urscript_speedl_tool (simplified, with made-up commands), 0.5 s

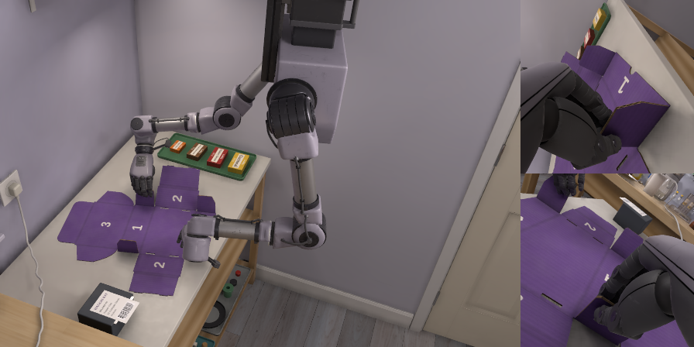R -298 1321 1455, 8 97 -22, -3 -22 -98, 0, tips 15 41 124, 21 53 125, 5 53 125, -11 52 122, -29 50 110. L -131 1322 1197, -37 90 24, -23 16 -96, 0, tips 15 -38 124, 21 -53 125, 5 -51 125, -11 -49 122, -29 -50 110. Base. Camera 1380, 5 64 77, 100 -7 0

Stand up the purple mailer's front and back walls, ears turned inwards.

right: speedl(in_tool([0.006, 0.011, 0.011, 0.01, -0.10, -0.03]), a=5)
right: rq_move(255)
right: set_thumb([0.001, -0.001, 0.002])
right: set_index([-0.002, -0.004, -0.001])
right: set_middle([0.000, -0.004, 0.000])
right: set_ring([0.000, -0.002, -0.002])
right: set_little([-0.001, -0.005, -0.002])
left: speedl(in_tool([-0.007, -0.009, 0.012, 0.01, 0.12, -0.04]), a=5)
left: rq_move(255)
left: set_thumb([0.004, -0.028, -0.017])
left: set_index([0.000, 0.018, -0.010])
left: set_middle([0.000, 0.010, -0.007])
left: set_ring([0.000, 0.000, 0.000])
left: set_little([0.000, 0.000, 0.000])
set_base([0.000, 0.000, 0.000])
